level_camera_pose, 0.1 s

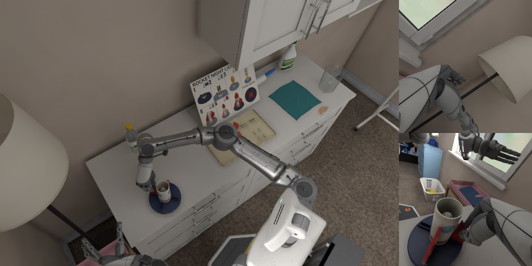R -195 1234 510, 17 98 -12, -29 -7 -96, 0, tips 17 41 134, 18 56 136, 7 48 67, -11 47 60. L -318 1014 253, -49 -5 87, 87 3 49, 104, tips 9 10 133, 25 -112 135, 7 -113 135, -11 -113 131. Base. Camera 1333, 2 83 56, 100 -2 0
R451808378517598488471493404000t500500500i500500500m500500500r500500500 L420753313451495587587503549104t500500500i500500500m500500500r500500500 B500500500

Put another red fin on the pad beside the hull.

R452809377513598488472492404000t504533484i507467481
